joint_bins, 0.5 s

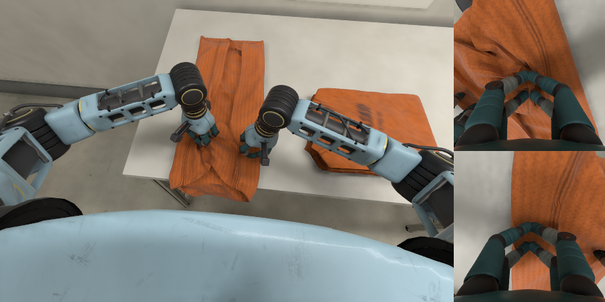R joints 44 31 -71 109 53 -88 -25, 377 -44 819, 0 14 -99, -8 99 14, 0, tips 19 -2 130, 19 7 130, -19 5 130, -19 -5 131. L joints 47 37 -70 110 58 -92 -55, 398 108 835, -1 -3 -100, 50 86 -4, 0, tips 18 3 130, 19 -7 131, -19 -8 130, -19 8 130. Torso joints 715. Base. Head 6 66. Camera 112 6 1391, 40 4 -91, 10 -99 0

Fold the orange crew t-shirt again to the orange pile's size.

128 128 128 128 128 128 128 0 128 128 128 128 128 128 128 128 128 128 128 128 128 132 130 126 130 130 122 54 128 145 132 128 107 135 128 108 134 128 148 134 128 128 128 128 128 128
